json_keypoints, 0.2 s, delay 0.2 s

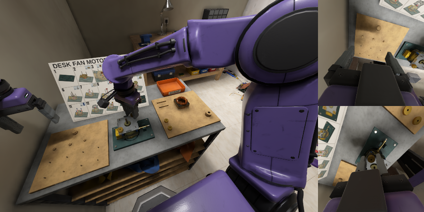R 453 -40 112, 0 0 -100, -78 -62 0, 31. L 478 269 177, 0 0 -100, 0 -100 0, 94. Base. Head -23 46. Camera 124 -31 477, 64 -27 -72, -39 -92 0
{"right": {"points": [453.4, -39.4, 232.2, 473.4, -23.8, 112.1, 433.2, -55.6, 112.2]}, "left": {"points": [478.2, 269.3, 297.5, 478.2, 212.3, 177.5, 478.2, 326.3, 177.5]}, "base": [0.0, 0.0, 0.000], "head": [-0.401, 0.801]}

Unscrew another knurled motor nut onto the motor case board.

{"right": {"points": [453.0, -39.3, 232.0, 461.0, -33.1, 112.0, 445.2, -46.0, 112.0]}, "left": {"points": [478.2, 269.3, 297.6, 478.2, 212.2, 177.6, 478.2, 326.2, 177.5]}, "base": [-0.2, 0.1, 0.000]}
